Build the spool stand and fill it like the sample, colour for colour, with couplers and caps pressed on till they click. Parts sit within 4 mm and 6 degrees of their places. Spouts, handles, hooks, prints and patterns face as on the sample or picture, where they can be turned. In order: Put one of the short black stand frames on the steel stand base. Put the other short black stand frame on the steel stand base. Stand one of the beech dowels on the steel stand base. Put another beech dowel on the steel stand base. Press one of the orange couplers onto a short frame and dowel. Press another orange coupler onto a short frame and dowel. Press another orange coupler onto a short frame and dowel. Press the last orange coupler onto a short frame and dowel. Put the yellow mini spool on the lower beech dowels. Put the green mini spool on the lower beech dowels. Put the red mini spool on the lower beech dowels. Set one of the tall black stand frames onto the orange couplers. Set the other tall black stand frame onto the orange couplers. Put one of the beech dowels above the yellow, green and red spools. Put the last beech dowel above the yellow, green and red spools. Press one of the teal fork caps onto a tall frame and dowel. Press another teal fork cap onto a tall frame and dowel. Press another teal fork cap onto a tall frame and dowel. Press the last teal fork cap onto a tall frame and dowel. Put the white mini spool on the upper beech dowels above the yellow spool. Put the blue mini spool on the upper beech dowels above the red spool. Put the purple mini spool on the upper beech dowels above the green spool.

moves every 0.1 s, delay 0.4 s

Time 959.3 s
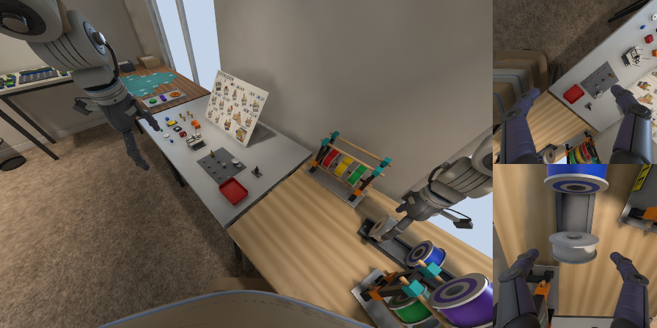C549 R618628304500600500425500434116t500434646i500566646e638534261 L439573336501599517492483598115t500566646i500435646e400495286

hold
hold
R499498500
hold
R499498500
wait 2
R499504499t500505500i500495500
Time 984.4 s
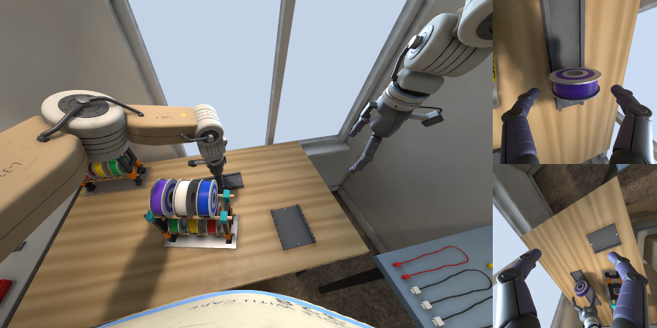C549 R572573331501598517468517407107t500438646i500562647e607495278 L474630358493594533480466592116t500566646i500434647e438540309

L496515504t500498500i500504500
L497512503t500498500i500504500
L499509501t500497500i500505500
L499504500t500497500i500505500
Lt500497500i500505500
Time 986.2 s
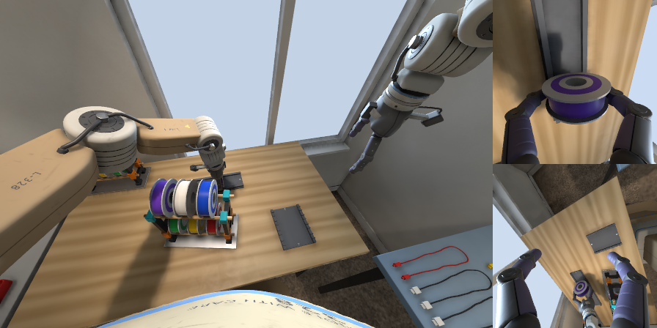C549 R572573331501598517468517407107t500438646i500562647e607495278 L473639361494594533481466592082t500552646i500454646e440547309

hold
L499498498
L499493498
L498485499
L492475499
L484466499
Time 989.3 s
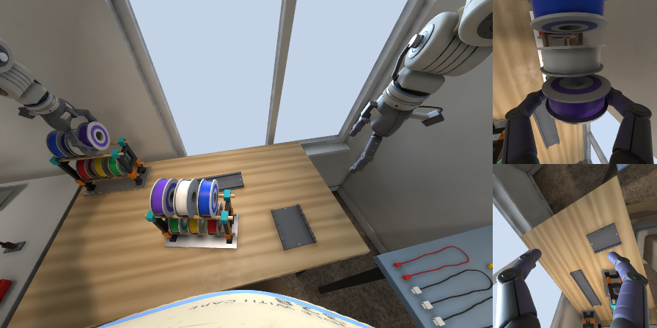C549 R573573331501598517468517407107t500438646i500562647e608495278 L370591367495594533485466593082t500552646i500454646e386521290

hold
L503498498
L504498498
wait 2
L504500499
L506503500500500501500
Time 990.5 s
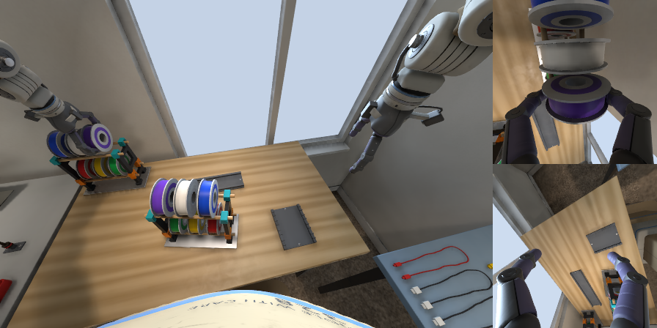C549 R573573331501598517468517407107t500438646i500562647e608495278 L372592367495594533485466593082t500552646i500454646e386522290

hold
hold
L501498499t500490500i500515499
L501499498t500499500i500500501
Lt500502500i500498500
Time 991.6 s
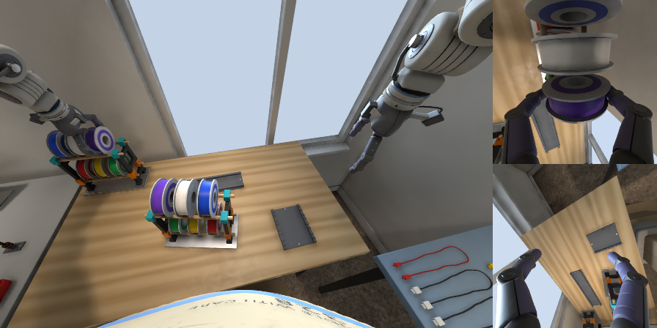C549 R573573331501598517468517407107t500438646i500562647e608495278 L372595367495594533485466593087t500555646i500451647e385523290

L539473480496521506500t500499500
L547479478495523506500
L552485477495524506500e508483498
L554490477495524505500e511482500
L554492476495523504500e515481502
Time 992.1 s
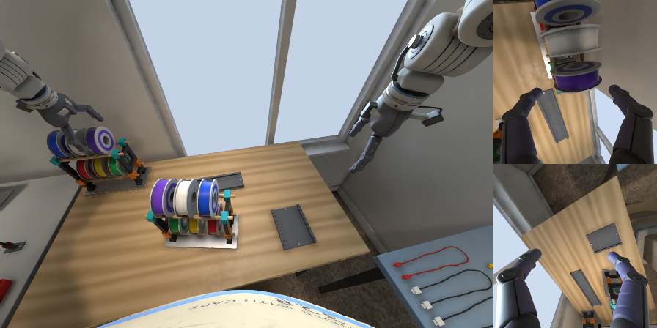C549 R573573331501598517468517407107t500438646i500562647e608495278 L378583363496595532499468595108t500563646i500438647e384515286

L554493476495522504500e518481504
L553494476495522504500e520484506
L552495477495522503500
L550495478495521502500
L543496481496518501500e522486506
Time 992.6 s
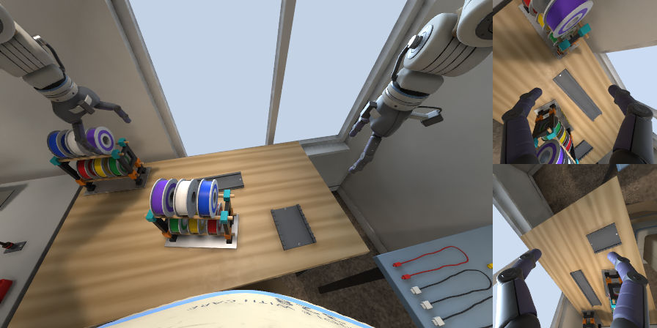C549 R573573331501598517468517407107t500438646i500562647e608495278 L406576351498596526544477587107t500562646i500438647e387505282

L533497485497514501500e520486503
L522497490498508500500
L514498493
L506499496
L501499498500501500500
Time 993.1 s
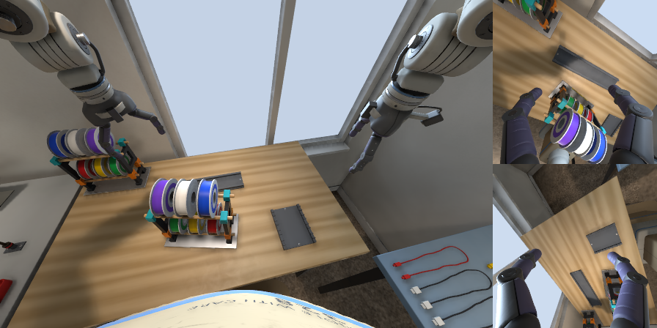C549 R573573331501598517468517407107t500438646i500562647e607495278 L433573338500598519577488563107t500562646i500438647e399495285

hold
hold
hold
hold
L499499499
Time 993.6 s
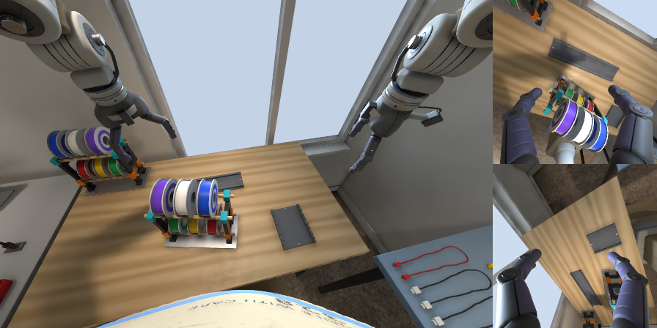C549 R573573331501598517468517407107t500438646i500562647e607495278 L439573336500598518580489559107t500562646i500438647e400494285

hold
hold
hold
hold
hold
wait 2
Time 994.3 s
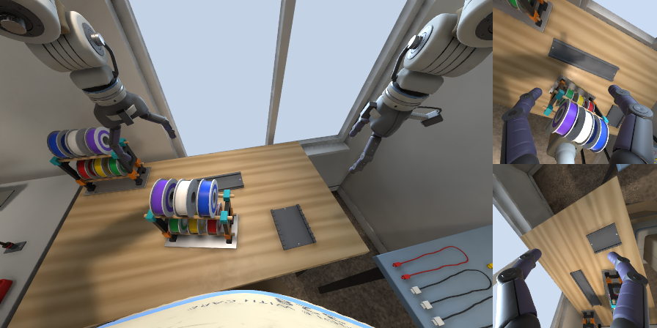C549 R573573331501598517468517407107t500438646i500562647e607495278 L438573336501598518580489559107t500562646i500438647e400494285

hold
hold
hold
hold
hold
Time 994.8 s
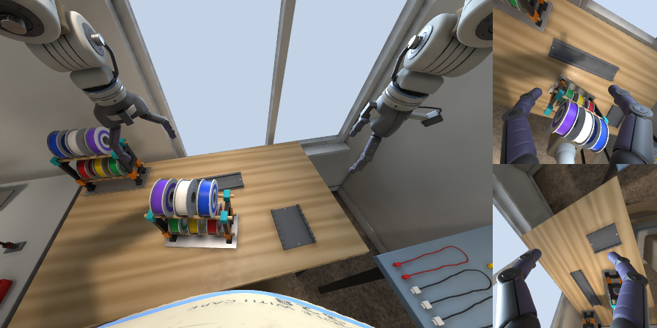C549 R573573331501598517468517407107t500438646i500562647e607495278 L438573336501598518580489559107t500562646i500438647e400494285

done
